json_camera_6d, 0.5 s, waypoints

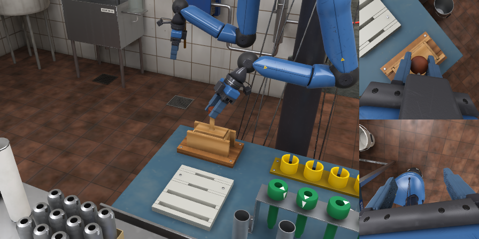R -25 -327 1776, -12 81 57, 9 -57 82, 94. L 118 -29 1356, -55 77 32, -26 -52 82, 33. Base. Camera 891, -1 -84 -54
{"right": {"position": [-0.025, -0.327, 1.776], "rotation": [-0.988, -0.154, 0.004, 0.092, -0.567, 0.818], "gripper": 0.094}, "left": {"position": [0.118, -0.029, 1.356], "rotation": [-0.795, -0.364, -0.486, -0.261, -0.517, 0.815], "gripper": 0.033}, "base": [0.000, 0.000, 0.000]}

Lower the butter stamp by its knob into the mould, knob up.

{"right": {"position": [-0.025, -0.327, 1.776], "rotation": [-0.988, -0.154, 0.004, 0.092, -0.567, 0.818], "gripper": 0.094}, "left": {"position": [0.118, 0.008, 1.380], "rotation": [-0.796, -0.361, -0.486, -0.261, -0.520, 0.814], "gripper": 0.023}, "base": [0.000, 0.000, 0.000]}
